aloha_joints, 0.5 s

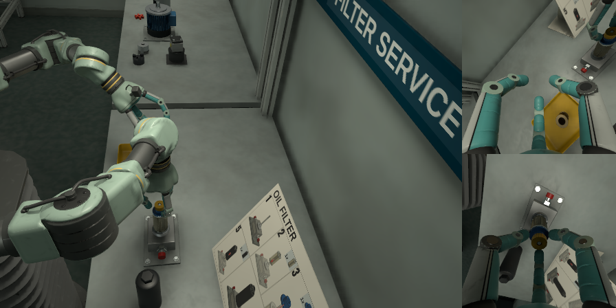R joints 103 8 -105 81 -103 95 -131, 523 9 162, -1 0 -100, 99 -14 -1, 38, tips 0 -27 146, 23 13 147, -23 14 147. L joints 73 62 -61 129 -142 82 -71, 533 227 251, 68 -30 -67, -41 -91 0, 40, tips 0 28 147, 25 -14 147, -24 -14 146. Torso joints 350. Base. Camera 521 -607 931, 20 70 -68, 98 -19 10
[1.281, 1.084, -1.057, 2.256, -2.484, 1.438, -1.236, 0.28, 0.000, 0.028, 0.147, 0.025, -0.014, 0.147, -0.024, -0.014, 0.146, 1.793, 0.143, -1.838, 1.418, -1.806, 1.650, -2.279, 0.26, 0.000, -0.027, 0.146, 0.023, 0.013, 0.147, -0.023, 0.014, 0.147, 0.350, 0.000, 0.000, 0.000]

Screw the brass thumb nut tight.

[1.282, 1.084, -1.057, 2.256, -2.484, 1.438, -1.236, 0.29, 0.000, 0.028, 0.147, 0.026, -0.015, 0.147, -0.025, -0.014, 0.146, 1.820, 0.133, -1.882, 1.415, -1.754, 1.611, -2.992, 0.26, 0.000, -0.026, 0.146, 0.023, 0.013, 0.147, -0.023, 0.014, 0.147, 0.350, 0.000, 0.000, 0.000]
